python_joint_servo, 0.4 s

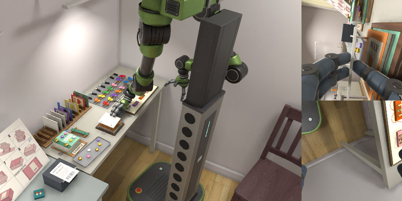R joints 0 -48 132 0 -100 0, 190 -222 129, 41 0 -91, 91 0 41, 126, tips 0 -75 146, 12 74 147, -12 74 147. L joints -39 16 42 -29 -93 149, 363 176 59, -17 98 -9, 7 -8 -99, 0, tips 0 9 146, 12 -9 147, -12 -9 146. Torso joints 773. Base. Camera -586 1140 1179, 47 -66 -59, -78 -62 8
right.servo_j([-0.001, -0.837, 2.301, -0.001, -1.743, 0.002])
right.gripper.move(0.126)
right.move_thumb(0.000, -0.075, 0.146)
right.move_index(0.012, 0.074, 0.147)
right.move_middle(-0.012, 0.074, 0.147)
left.servo_j([-0.687, 0.273, 0.734, -0.514, -1.620, 2.597])
left.gripper.move(0.000)
left.move_thumb(0.000, 0.009, 0.146)
left.move_index(0.012, -0.009, 0.147)
left.move_middle(-0.012, -0.009, 0.146)
torso.move(0.773)
base.move(0.000, 0.000, 0.000)

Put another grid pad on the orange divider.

right.servo_j([0.001, -0.837, 2.301, -0.002, -1.743, 0.000])
left.servo_j([-0.617, 0.057, 1.209, -0.363, -1.586, 2.432])
left.gripper.move(0.010)
left.move_thumb(0.000, 0.013, 0.146)
left.move_index(0.012, -0.014, 0.147)
left.move_middle(-0.012, -0.014, 0.146)
